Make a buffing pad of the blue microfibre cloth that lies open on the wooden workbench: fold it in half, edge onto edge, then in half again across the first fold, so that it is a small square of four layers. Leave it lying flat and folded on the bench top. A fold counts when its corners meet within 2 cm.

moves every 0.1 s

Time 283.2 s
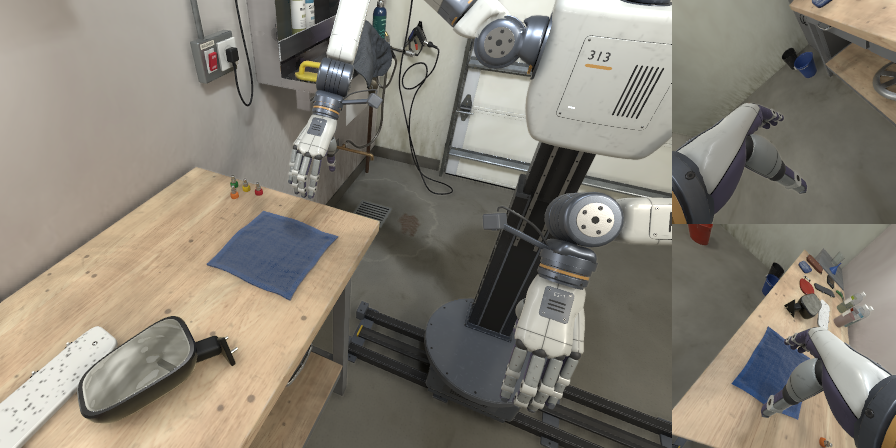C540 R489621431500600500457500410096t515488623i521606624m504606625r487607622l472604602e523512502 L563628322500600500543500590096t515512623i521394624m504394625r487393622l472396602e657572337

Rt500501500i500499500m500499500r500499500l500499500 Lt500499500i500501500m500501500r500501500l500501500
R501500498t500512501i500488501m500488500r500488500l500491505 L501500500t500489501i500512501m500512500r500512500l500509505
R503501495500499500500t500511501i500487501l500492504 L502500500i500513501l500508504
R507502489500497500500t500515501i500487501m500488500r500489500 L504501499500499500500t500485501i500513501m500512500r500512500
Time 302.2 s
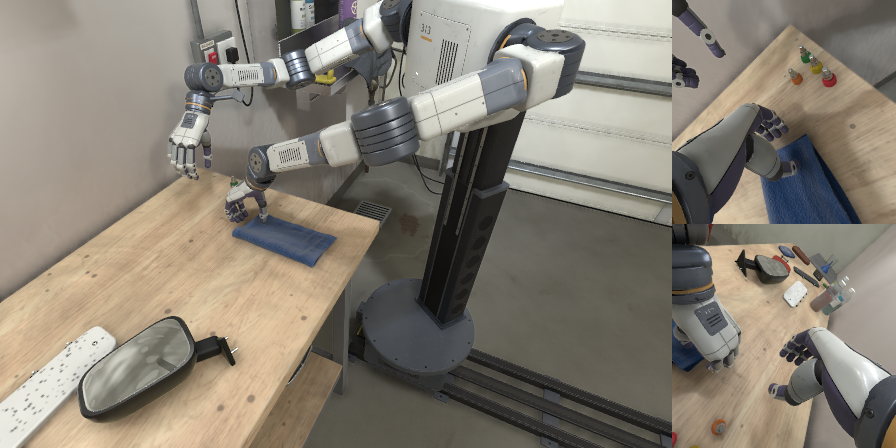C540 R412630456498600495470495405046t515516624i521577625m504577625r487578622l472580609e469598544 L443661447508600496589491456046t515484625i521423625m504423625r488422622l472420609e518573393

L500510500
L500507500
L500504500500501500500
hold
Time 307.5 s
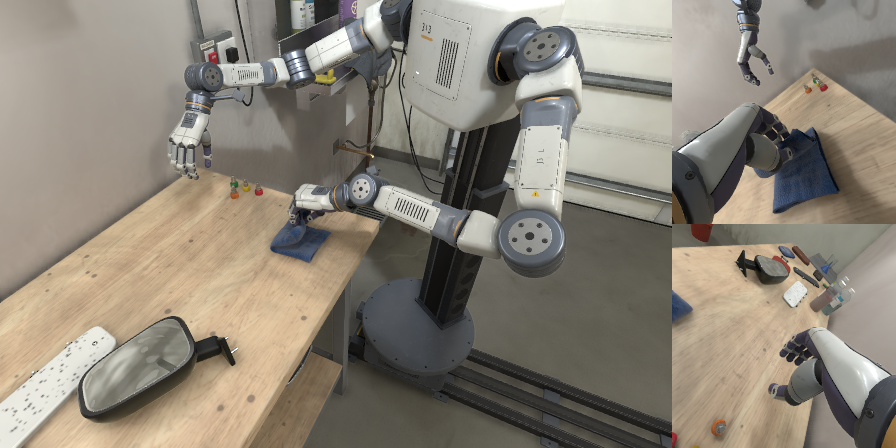C540 R412630456498600495470495405046t515516624i521577625m504577625r487578622l472580609e469597544 L479651431463591516584541464004t516463623i521438624m504449627r488451622l472449609e576605360

L517517493503499506500e546536520
L511516495502499505500e534525518
L506513497501499504500e521516514
L503509499e512510510
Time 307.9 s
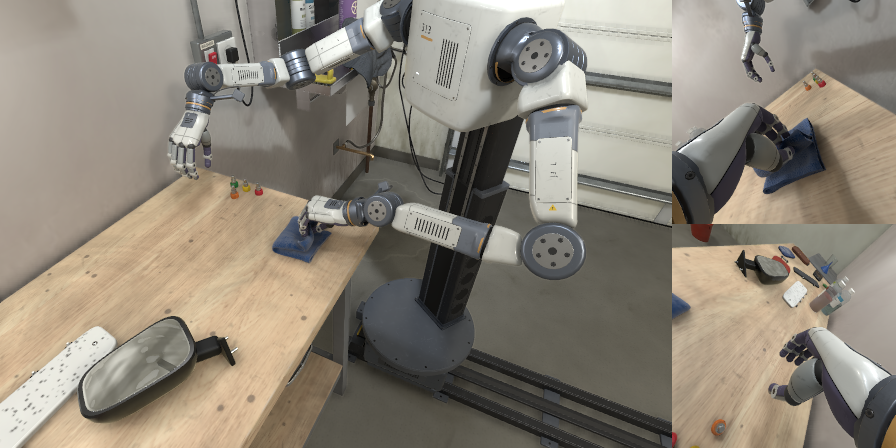C540 R412630456498600495470495405046t515516624i521577625m504577625r487578622l472580609e469597544 L483656429457588518581547466004t516463623i521438624m504449627r488451622l472449609e592617367

L501505500501500501500
L500502500
hold
hold
hold
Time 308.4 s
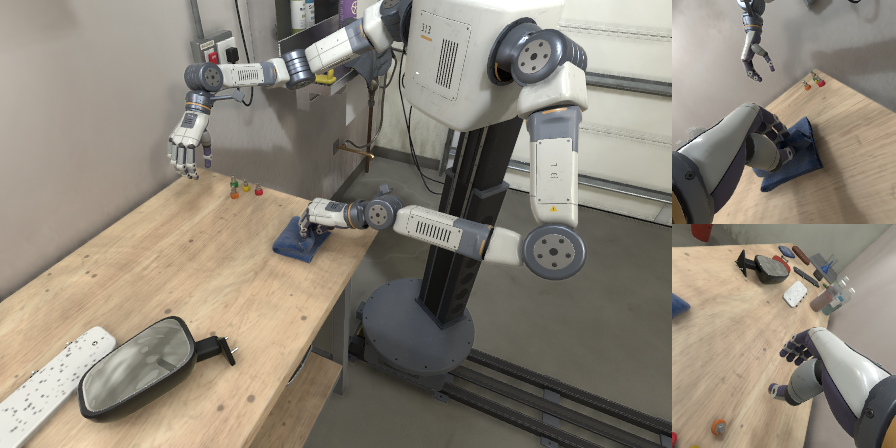C540 R412630456498600495470495405046t515516624i521577625m504577625r487578622l472580609e469597544 L483657429456588519581548466004t516463623i521439624m504449627r488451622l472449609e593618368

L498497501
L496493502
L492488503500501500500
L488485504500502500500
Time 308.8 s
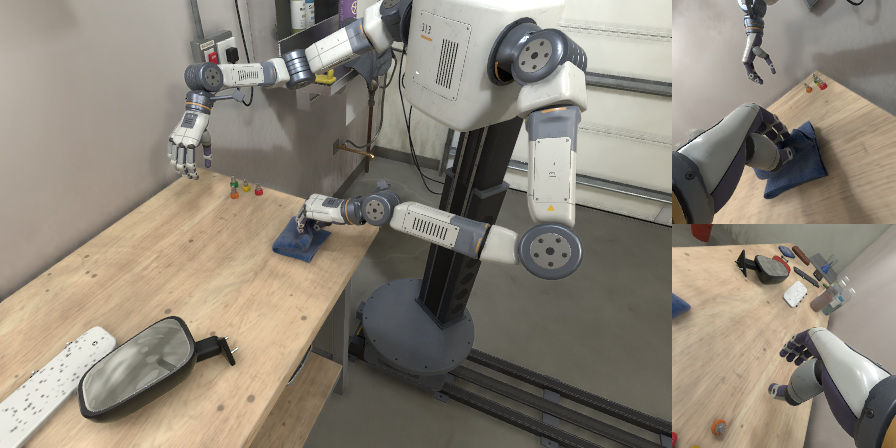C540 R412630456498600495470495405046t515516624i521577625m504577625r487578622l472580609e469597544 L481654430456588519581548465004t516463623i521439624m504449627r488451622l472449609e591617367

L483485504500502500500
L484490503500502500500
L495502499
L507511495500501500500
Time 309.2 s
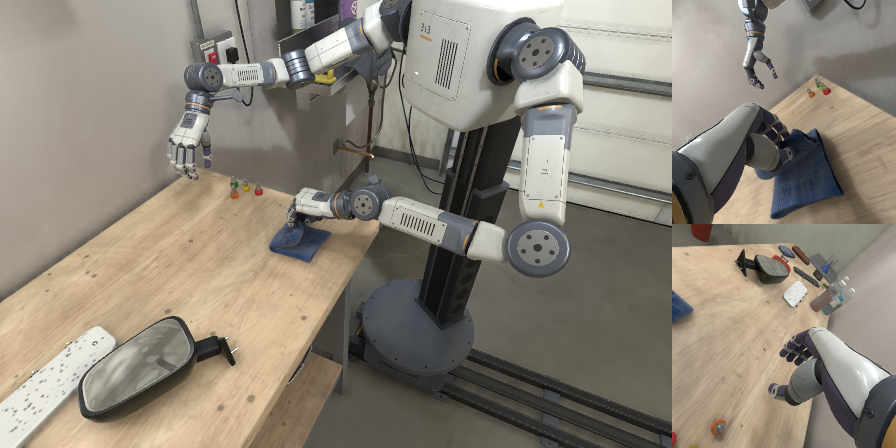C540 R412630456498600495470495405046t515516624i521577625m504577625r487578622l472580609e469597544 L477652431457588520580547463004t516463623i521439624m504449627r488451622l472449609e584615366

L513515495500502500500
L511513496
L506509497500501500500
L503506498500501500500
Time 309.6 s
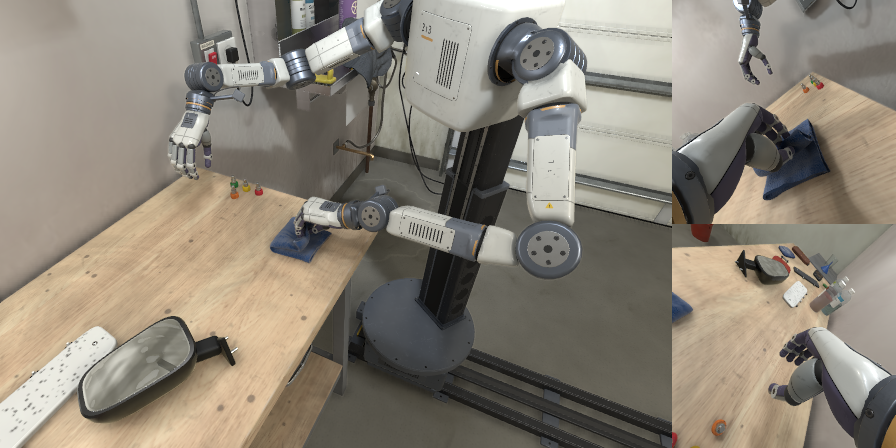C540 R412630456498600495470495405046t515516624i521577625m504577625r487578622l472580609e469597544 L480656429457588521579548462004t516463623i521439624m504449627r488451622l472449609e588614365

L501503499
hold
hold
hold
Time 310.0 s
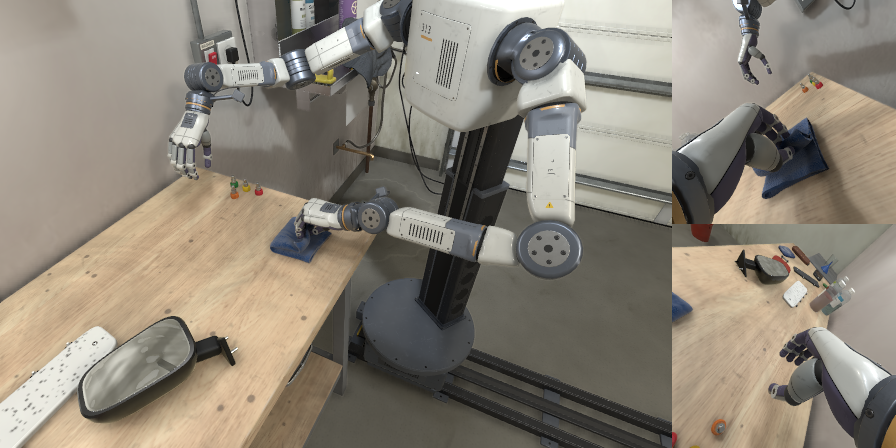C540 R412630456498600495470495405046t515516624i521577625m504577625r487578622l472580609e469597544 L481657429457588521579548461004t516463623i521439624m504449627r488451622l472449609e588614364

hold
L501500500t500495498m500505497r500498500l500498500
L502499499499500499500t499505500i500494500m500493499r500493500l499491501
L502499499497500495500t499515501i500488501m500482499r500480501l499478501
L500499500495499490500t499519501i500487501m501479500r500479500l500476500
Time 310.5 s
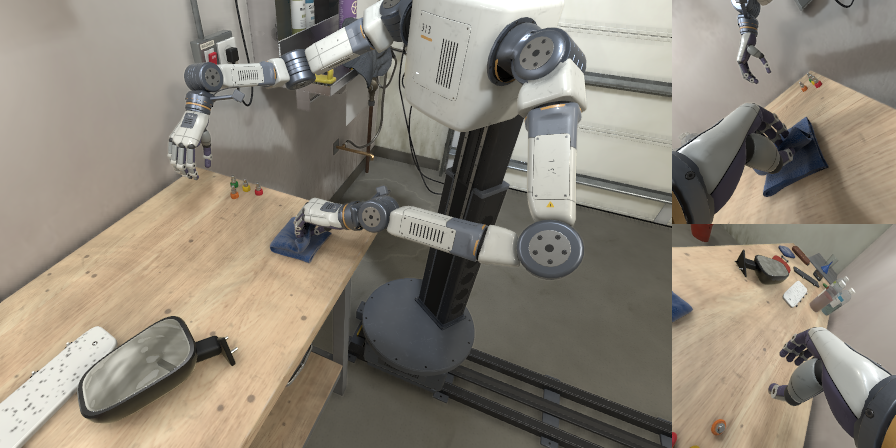C540 R412630456498600495470495405046t515516624i521577625m504577625r487578622l472580609e469597544 L481657429458589520579546461008t516464623i521436624m503446626r488447622l472444610e588613364

L499499501493499486500m501486499
L500499501492499484500m500490499r500491499l502493499
L504499498492500485500m500495499r500495499l501498499
L509499497493500486500
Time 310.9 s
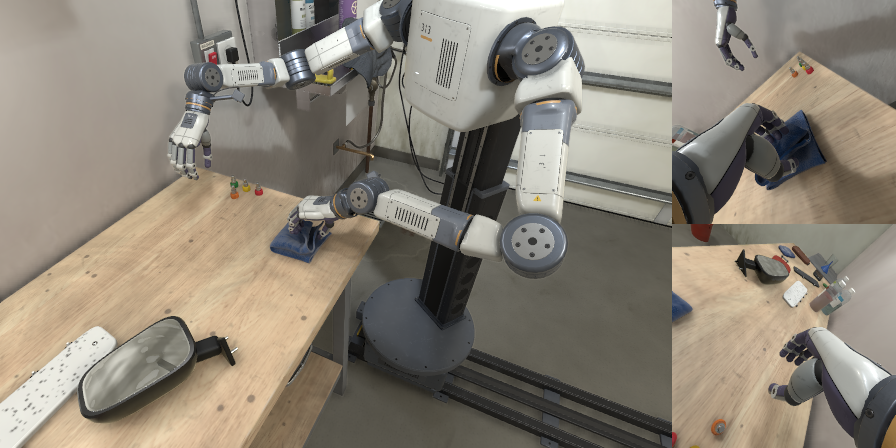C540 R412630456498600495470495405046t515516624i521577625m504577625r487578622l472580609e469597544 L483657428479597509588523458041t515481624i521425625m504426625r488426622l473423610e578608362

L514499494496500491500r500498500
L518498493
L522497491
L524493490
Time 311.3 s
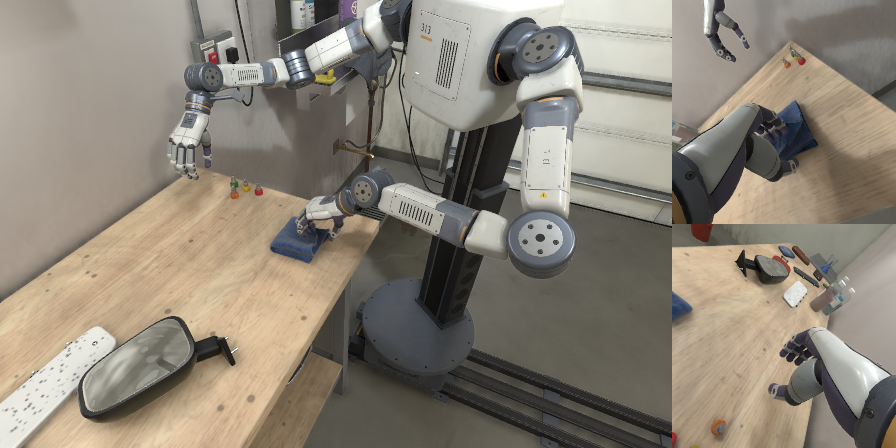C540 R412630456498600495470495405046t515516624i521577625m504577625r487578622l472580609e469597544 L490656425487599505589514457042t515482624i521425625m504425625r488424622l473423609e581605358

L524485490
L522477491
L518471493
L514468494
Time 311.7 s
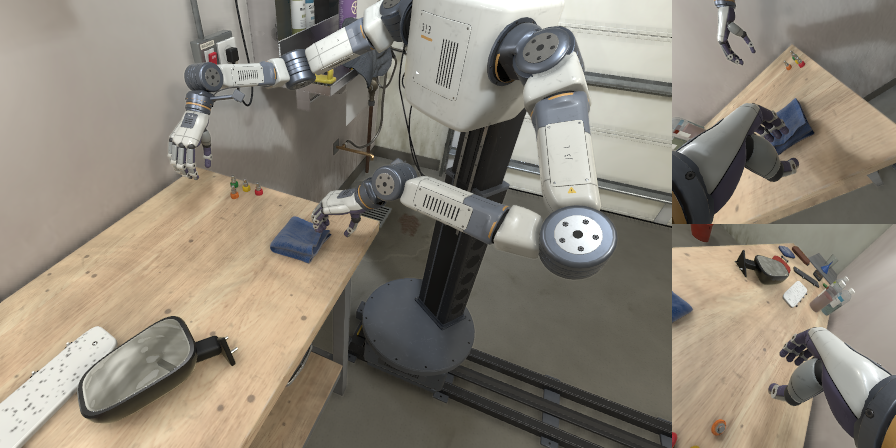C540 R412630456498600495470495405046t515516624i521577625m504577625r487578622l472580609e469597544 L499648421486599505589515457042t515482624i521425625m504425625r488424622l473423609e589599353

L509471496
L506476497
L503484499
L502490499
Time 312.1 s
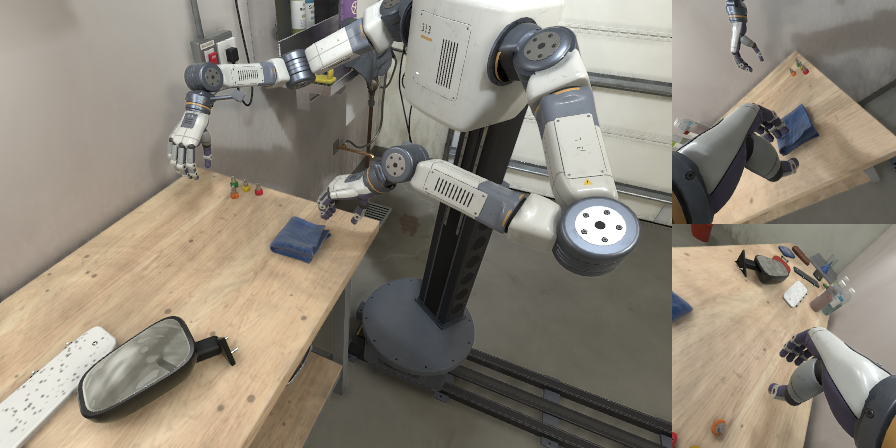C540 R412630456498600495470495405046t515516624i521577625m504577625r487578622l472580609e469597544 L502638420486599505589515457042t515482624i521425625m504425625r488424622l473423609e591593350

hold
L500498500
hold
hold
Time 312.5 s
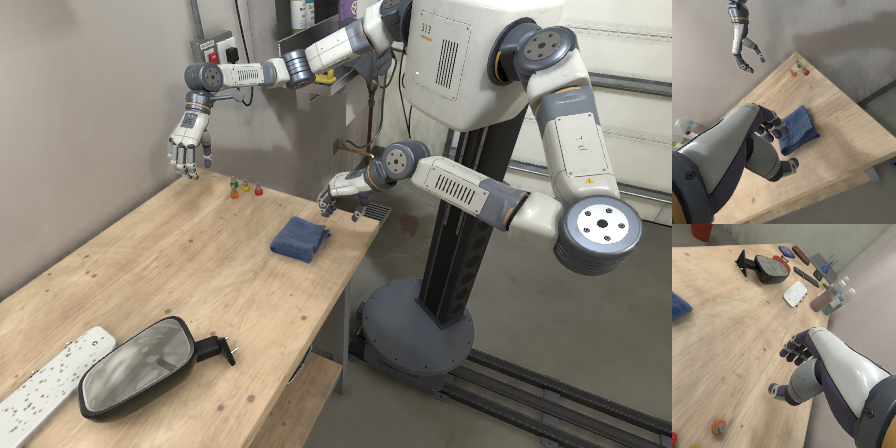C540 R412630456498600495470495405046t515516624i521577625m504577625r487578622l472580609e469597544 L502636420487599506589514457042t515482624i521425625m504425625r488424622l473423609e591593350

hold
hold
hold
hold
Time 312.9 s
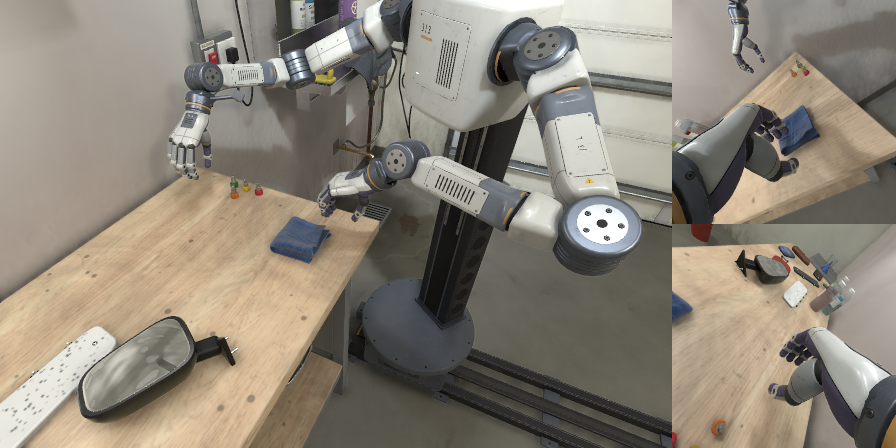C540 R412630456498600495470495405046t515516624i521577625m504577625r487578622l472580609e469597544 L502636420487599506589514457042t515482624i521425625m504425625r488424622l473423609e591593350

hold
hold
hold
hold
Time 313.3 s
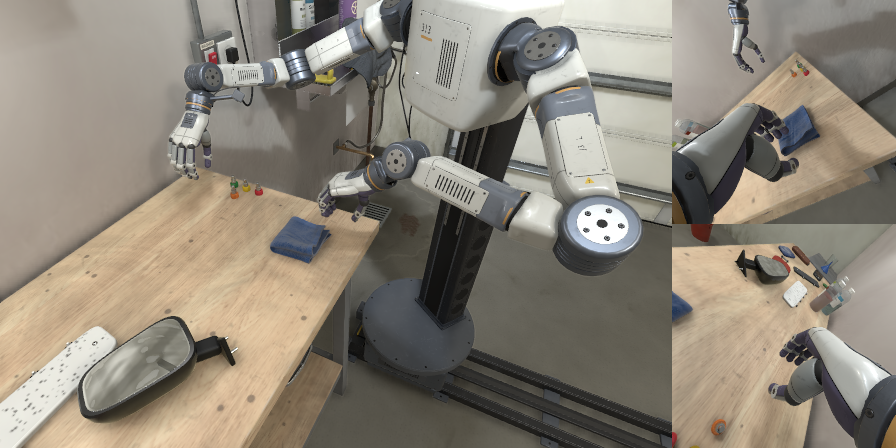C540 R412630456498600495470495405046t515516624i521577625m504577625r487578622l472580609e469597544 L502636420487599506589514457042t515482624i521425625m504425625r488424622l473423609e591593350

done
